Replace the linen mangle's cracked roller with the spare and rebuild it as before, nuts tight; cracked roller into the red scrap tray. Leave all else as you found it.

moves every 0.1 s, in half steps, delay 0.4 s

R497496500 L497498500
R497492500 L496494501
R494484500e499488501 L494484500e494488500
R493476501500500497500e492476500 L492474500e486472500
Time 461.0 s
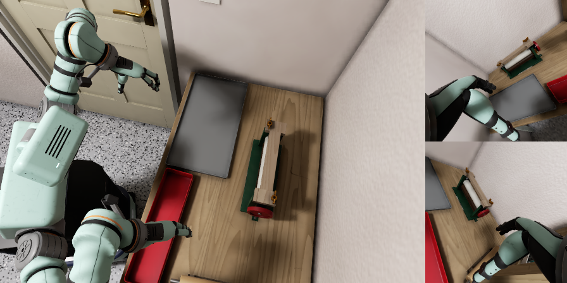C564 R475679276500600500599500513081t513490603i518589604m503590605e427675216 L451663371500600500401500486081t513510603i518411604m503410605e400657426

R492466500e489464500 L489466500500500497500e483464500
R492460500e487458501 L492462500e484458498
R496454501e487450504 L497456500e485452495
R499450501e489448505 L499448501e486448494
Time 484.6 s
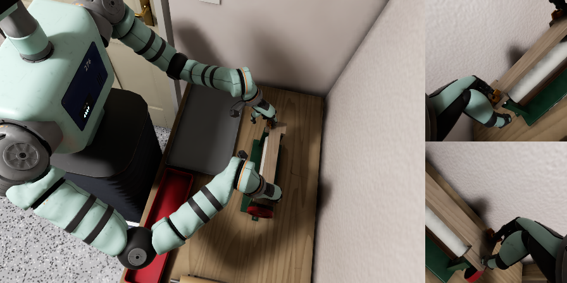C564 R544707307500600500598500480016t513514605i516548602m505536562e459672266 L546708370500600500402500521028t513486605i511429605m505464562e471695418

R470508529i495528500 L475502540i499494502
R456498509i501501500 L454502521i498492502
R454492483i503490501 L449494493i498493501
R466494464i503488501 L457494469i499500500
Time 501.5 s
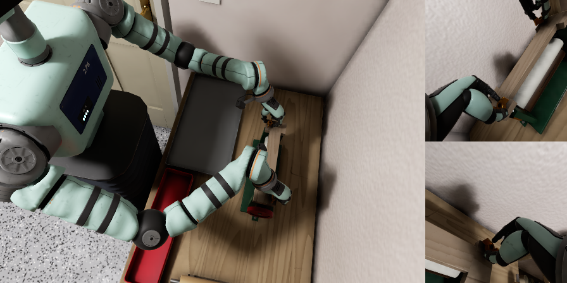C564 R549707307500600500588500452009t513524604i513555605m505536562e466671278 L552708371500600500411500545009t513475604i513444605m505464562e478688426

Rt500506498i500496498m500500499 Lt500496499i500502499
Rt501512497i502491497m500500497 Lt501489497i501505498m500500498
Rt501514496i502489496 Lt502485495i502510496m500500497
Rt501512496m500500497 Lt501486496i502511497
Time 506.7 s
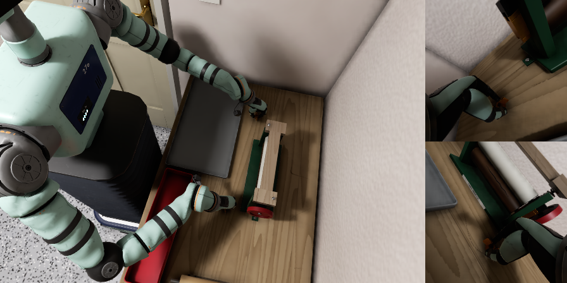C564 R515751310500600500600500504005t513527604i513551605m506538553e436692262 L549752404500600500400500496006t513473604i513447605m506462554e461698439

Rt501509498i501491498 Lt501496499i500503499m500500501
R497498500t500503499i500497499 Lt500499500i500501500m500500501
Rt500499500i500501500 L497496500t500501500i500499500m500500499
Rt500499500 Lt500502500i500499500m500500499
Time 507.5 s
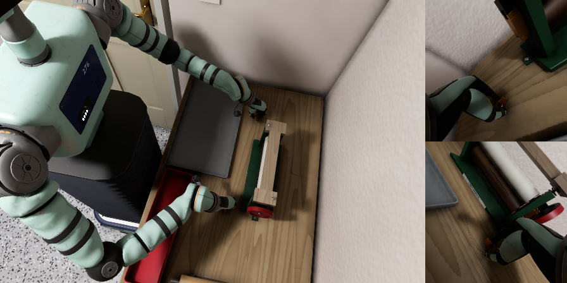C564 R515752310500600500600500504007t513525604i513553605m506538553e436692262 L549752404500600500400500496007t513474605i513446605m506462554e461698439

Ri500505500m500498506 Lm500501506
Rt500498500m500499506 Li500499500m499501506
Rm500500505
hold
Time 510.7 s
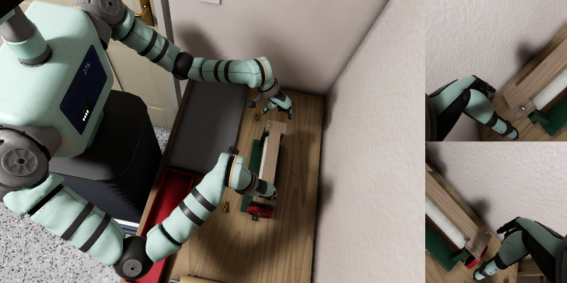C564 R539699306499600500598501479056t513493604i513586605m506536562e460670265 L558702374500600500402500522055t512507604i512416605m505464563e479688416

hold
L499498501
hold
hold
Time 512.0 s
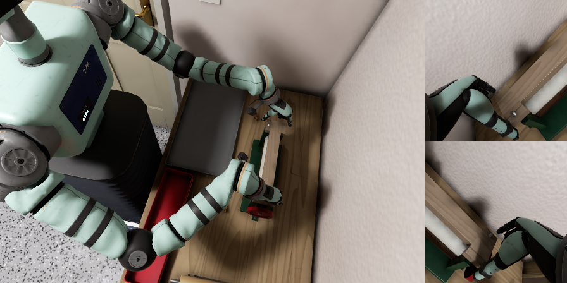C564 R543711306500600501597500477056t513493604i513586605m506536562e459674268 L558711373500600500403500523055t512507604i512416605m505464563e477690417

hold
Rt500506500i500495500 Lt500494500i500504500
Li500504500
Rt500505500i500496500 Lt500495500i500502500
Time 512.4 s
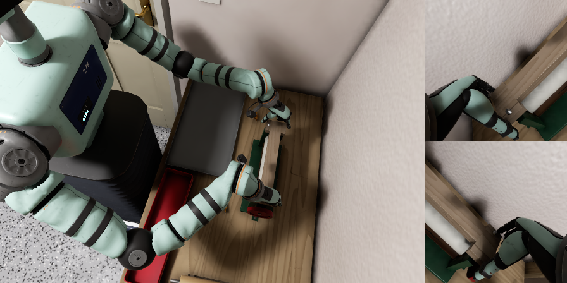C564 R543713306501600500597499477056t513493604i513586605m506536562e458675268 L558713373500600500403500523055t512507604i512416605m505464563e477690418

Rt500505500i500495500 Lt500495500i500495499
Rt500506500i500495500 L496498501t500494501i500499500
Rt500506500i500495500 Lt501482501i501514502m500500498
Rt500507501i500494501 Lt502472499i502530501m500500497
Rt500520500i501480500m500500498 Lt502468496i502534499
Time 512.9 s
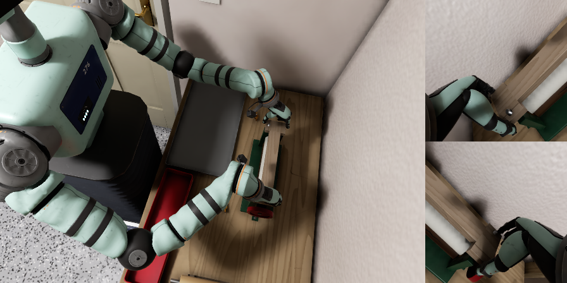C564 R543713306500600500597500477047t513499604i513580605m506536562e458675268 L558712373500600500403500523047t513502604i512420606m505464562e477690418

Rt501532497i502468497m500500497 Lm500500497
Rt502535495i503465495 Lt502467495
Rm500500497 Li502529498m500500497
hold
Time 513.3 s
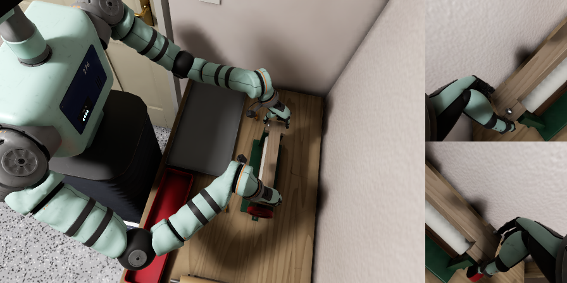C564 R543713306501600500597499477042t513502605i513577605m506536562e458675268 L558713373500600500403500523042t513498605i513423607m505464560e477690418

Rm500500497
Lm501500497
R499498501
R499492501m500500498 L497490500
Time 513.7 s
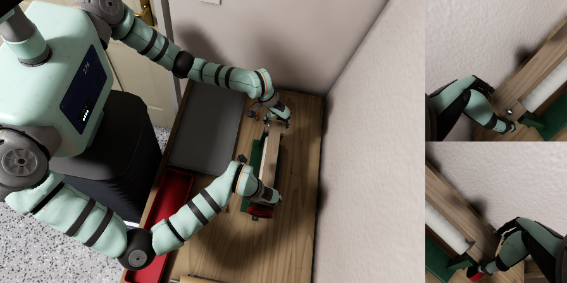C564 R543713306501600500597499477041t513503605i513577606m506536558e458675268 L558713373500600500403500523042t513498605i513424607m505464557e477690418

R497480500 L497478500
R497468500 L499468499m500499499
R499464501m500501498 L497466500
R494462506 L493462504
R484454512 L486454511
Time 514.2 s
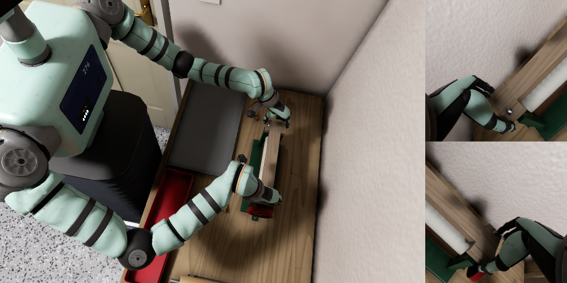C564 R543712306501600500597499477041t513503605i514577606m506536555e459674268 L558712373500600500403500523042t513498605i513423607m506464554e477690418

R465464525e500496494 L467464523
R442488541e490512498 L442488541
R426510553e483530505 L426510553
R422526557 L424526556
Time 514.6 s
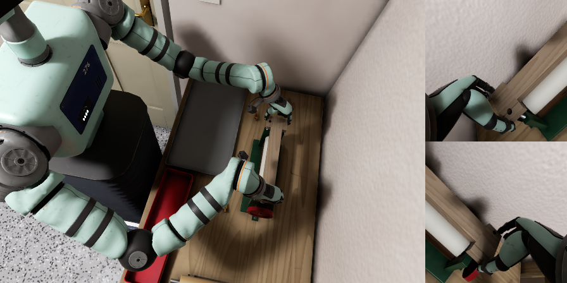C564 R542705306501600500597499477042t513503605i514577606m506537553e459672267 L558705373500600500403500523042t513498605i513423607m506463553e478689417

R425538557 L424538556
R426544556 L426544553
R428550555 L428548552
R428550552 L428552552
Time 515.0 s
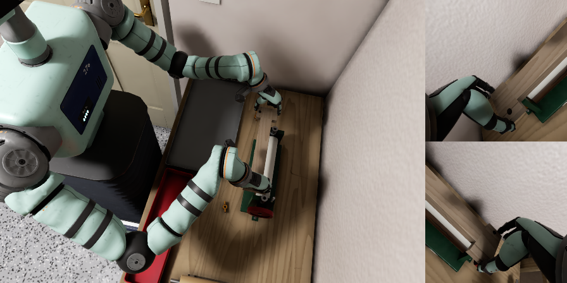C564 R529703315501600500597499477042t513503605i514577606m506537553e456678267 L545703382501600500403501523043t513498605i513423607m506463553e466698424

R429552551e470538523 L428554552
R429554551e471534525 L429554551
R431554549e468534527 L431554549
R434554549e467534529 L432556548
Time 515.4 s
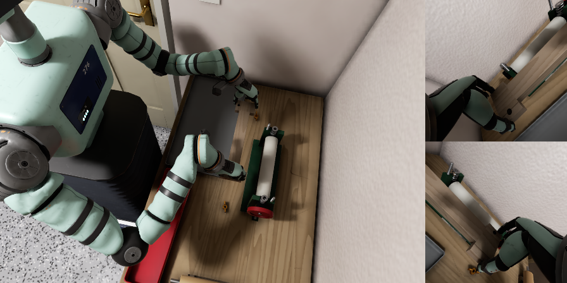C564 R515713326501600500597499477042t513503605i514577606m506537553e451686271 L531712393501600500403501523043t513498605i513423607m506463553e453704432

R435556548e470532529 L434558546
R434558546t503534495e470528529 L434558546
R439556544 L440556541
R447552537 L448552535
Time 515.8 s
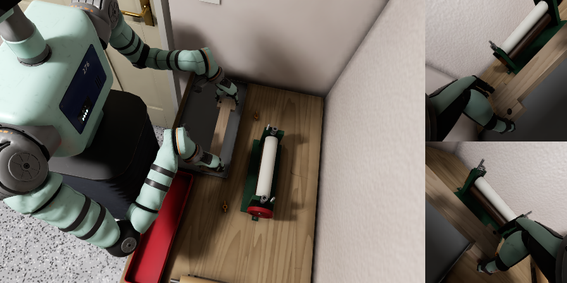C564 R498727339501600500597499477042t513503605i514577606m506537553e441696278 L514727406500600500403500523042t513498605i513423607m506463553e427706446

R463546525 L463546525
R483538511 L481536509
R496524501 L496524501
R500508497 L500508497
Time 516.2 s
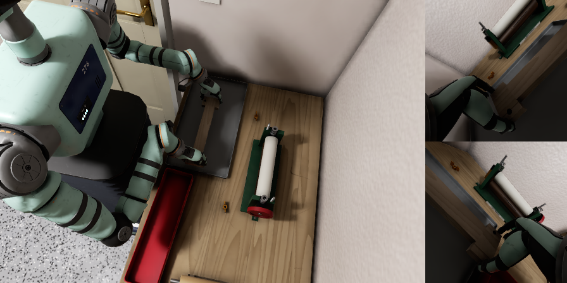C564 R484740349501600500597499477042t513503605i514577606m506537553e435702284 L500740416500600500403500523042t513498605i513423607m506463553e410703453

hold
L499496499
hold
R499498501e509496497 L499498499
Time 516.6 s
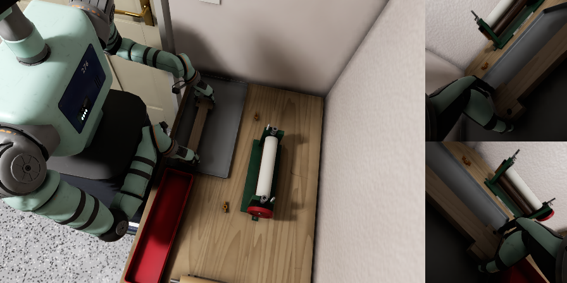C564 R481748351501600500597499477042t513503605i514577606m506537553e433703285 L497748418500600500403500523042t513498605i513423607m506463553e407702453

R500504500 L499504499
R499508499 L499508499
R499510499 L499508499
R499506499 L497506497
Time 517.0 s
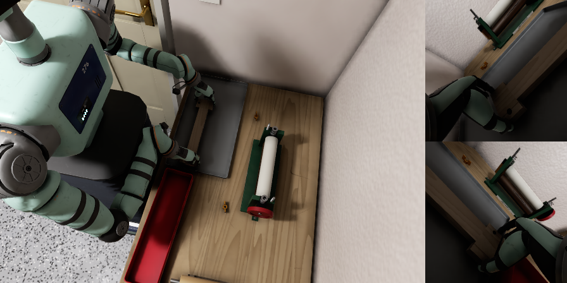C564 R481748351501600500597499477042t513503605i514577606m506537553e434702285 L497748418500600500403500523042t513498605i513423607m506463553e407702453

hold
R497498500
hold
hold
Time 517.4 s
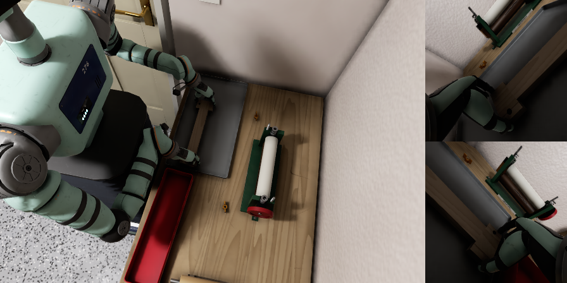C564 R481750351501600500597499477042t514503605i514577606m506537553e435702285 L497750418500600500403500523042t513498605i513423607m506463553e407702453

Rt501518500i500482500 Lt501483500i501515501
R499496499t501500500i501500500 Lt501500500i500501500
Rt500499500i500501500 L499494499t500501500i500499500
Rt500499500i500502500 Lt500501500i500499500
Rt500499500i500502500 L499496499t500501500i500499500
Rt500498500i500502500 Lt500502500i500499500
Rt500493499i500506499m500499504 Lt500508499i500495498m500501503
Rt500493499i500506499m500499506 Li500493498m500500505
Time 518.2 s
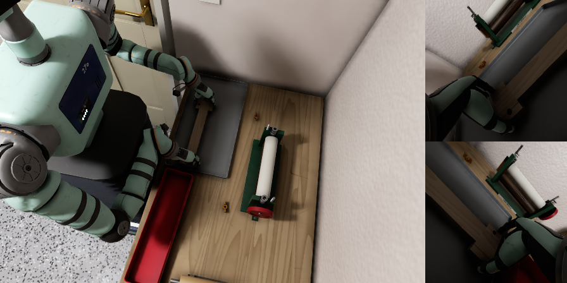C564 R481750351500600500597500477045t513500605i514579605m506537553e434702285 L497750418500600500403500523046t513500605i513421607m506463553e407702453

Rm500499507 Li500493498m500500505
Rm500500505 Lt500501500i500495499m499500505
Rt499498500m500500503 Li500499499m499500504
Ri499500500m500501502 Lm500500503
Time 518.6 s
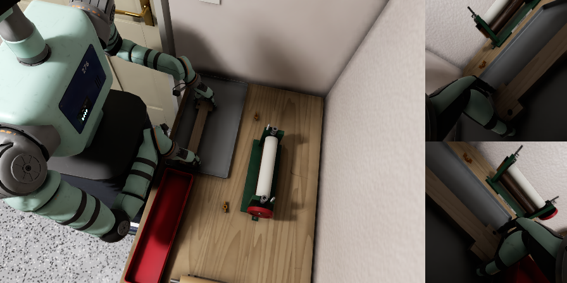C564 R481750351501600500597499477053t513495604i513585605m506536556e434702285 L497750418500600500403500523055t513507604i513418606m506463556e407702452

R499490499 L499490499m500500502
R499474499 L499476499i500499500
R504462496 L503464497
R513456488 L513460490
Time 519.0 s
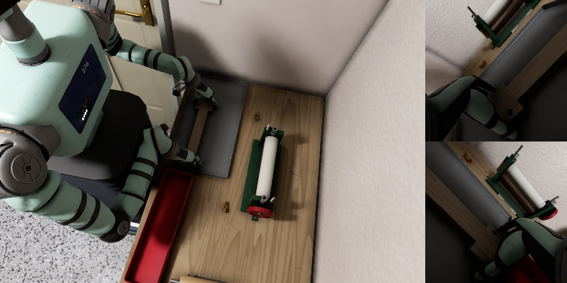C564 R481750351501600500597499477058t512491604i513587604m506536561e434702285 L497750418500600500403500523058t513509604i513414604m505463561e407702453

R529450475t500506501i500493501e516488482 L527460479t500493501i500509501
R548442460t500512501i500487501e529476472 L546456464499500501500t500487501i500514501
R562438449503500500500t500513500i500486500e532470464 L561452453t500487500i500514500
R568436447t500510500i500488500e533468463 L569450448497500500500t500490500i500512500
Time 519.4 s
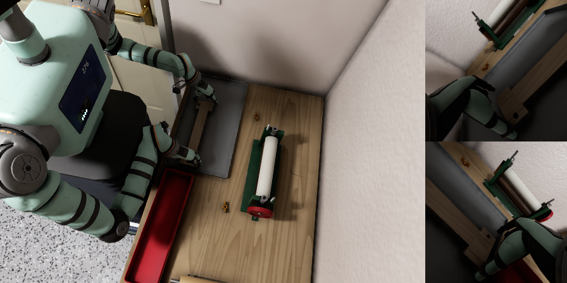C564 R482743350500600500597500477058t512491604i512587604m506537562e434702285 L498744417500600500403500523058t513508604i513413604m505463562e409702453

R568436447501500499500t500509500i500495500e533466465 L572450448497500500500t500490500i500505500
R566438445501500499500t500505500i500495500e533462465 L571452449t500494500i500505500
R566440445501500499500i500496500e532458464 L569452448497500500500
R566442445503500497500t500502500e531456465 L569452448t500497500
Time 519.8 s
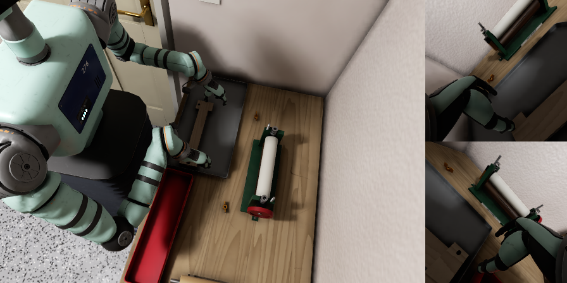C564 R495730340500600502597500477037t512505605i512571605m506537562e441696277 L511734408499600498403500523036t513495605i513429605m505463562e425706447

R568444444t500503500e531454468 L569452448497500500500t500495500i500506500
R569446442503500500500t500502500i500497500 L569454448t500501500i500501500
R572448442504500499500t501510499i501489499m500500499 L571454447496500498500t500500499
R574452441t500501500i500499500m500499500 L571454447t500501500
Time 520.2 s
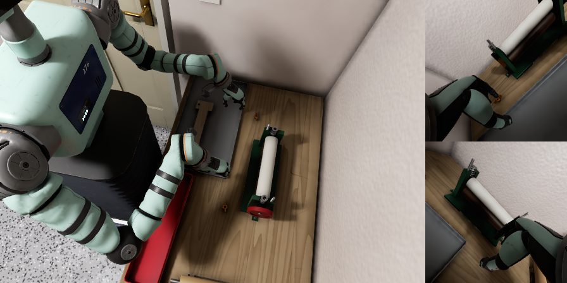C564 R511717328501600503597500477029t512510605i513566605m506537562e448687269 L527724397499600497403499523027t513488605i513434605m505463562e445706437

R571462441501500499500i500504500m500500501 L571458449
R571476444501500499500t500497500 L569460451499500499500
R561496451i500503500 L558470456
R538524467 L540488470499500499500
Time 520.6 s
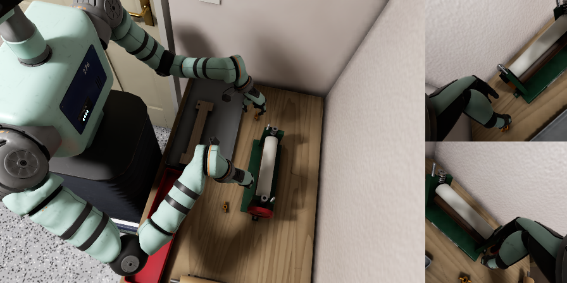C564 R528706315501600506597500477019t513516604i513559605m506537562e454677264 L544715385498600494403499523026t513487604i513435605m505463562e463700426

R516542485500500497500 L523506484
R503542497 L506520494
R497532500 L499522501
L497512503
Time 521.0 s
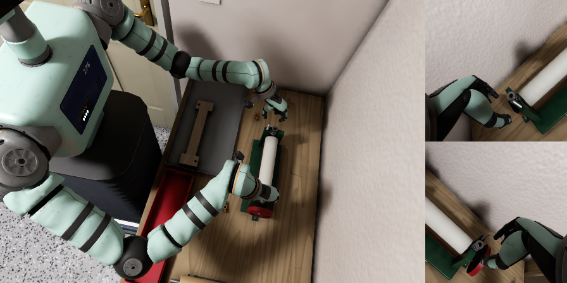C564 R541707305501600507597501478025t513513605i513565605m506537563e458672264 L557709375498600494403499523026t513487605i513435605m505463562e476691418

R497502503
hold
hold
R499512501 L497514500
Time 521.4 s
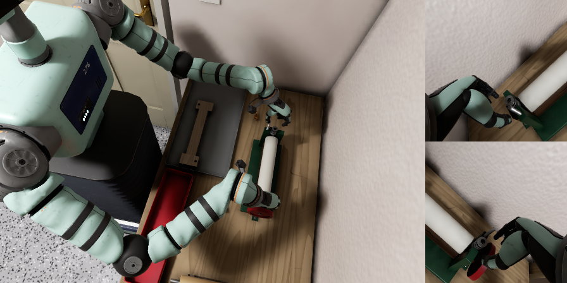C564 R542714304502600507597500478025t513513605i513565605m506537563e456675265 L558713374498600494403500523026t513487605i513435605m505463562e476691418

R499530501501500501500 L499530499
R499536501 L499536499
R499534501t500503500i500498500 L497536500t500496500i500502500
R497524500t500509500i500492500 L497526500t500491500i500508500
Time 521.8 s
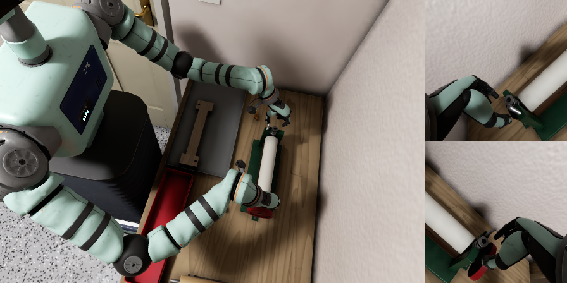C564 R542714304502600507597499478025t513513605i513565605m506537563e456675265 L559714374498600493403500523026t513487605i513435605m505463562e475692418

R497512500t500502500i500498500 L497512500t500497500i500502500
Rt501508499i501493499m500500498 L497504500t501491498i501508499m500500499
Rt500499500i500496500m499500500 Lt500496500i500504500m500500501
Rm500500501 Lt500501500i500499500
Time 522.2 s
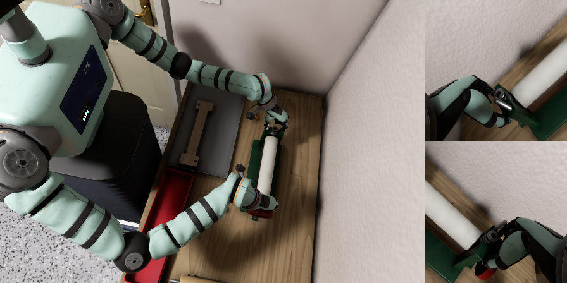C564 R542723305501600507597501478023t513515605i513564605m506537563e456678267 L559723374498600494403500523024t513485605i513436605m505463562e474693419

Rt500505499i500495499m500499500 Lt500494499i500507499m500500499
Rt501514497i502488497m500500498 Lt501486496i502514496m500500497
Rt501520494i502483494m500500497 Lt502481494i503519494
Rt501519495 Li502517495m500500497
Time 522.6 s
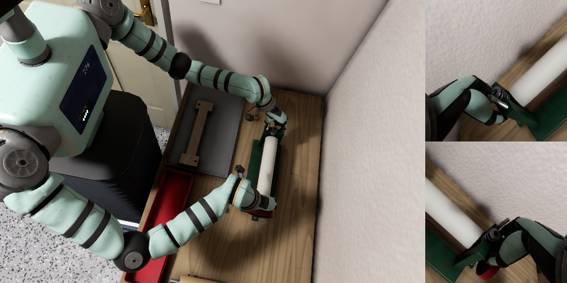C564 R542724305501600507597500478017t513518605i513559605m505537562e455678267 L558724374498600493403500523017t513481605i513440605m505464563e473693419

Rt501519495i502482495m500500497 Lt502481494i502518494m500500497
Rt502519495i503482495
Rm500500497 Lm500500497
R497496500i503482494 L499494501
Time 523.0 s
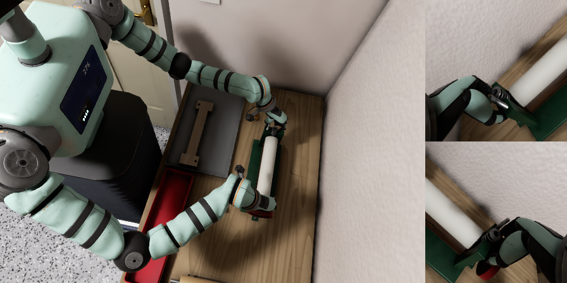C564 R542724305501600507597500478014t513520604i512557605m505537559e455678267 L559724374498600493403500523014t513479604i513442605m505463559e473693419

R499484501e506490497 L499478501
R499468501m500500498e507484493 L499462501m500500498
R497450500 L497446500
R494442500 L496434501
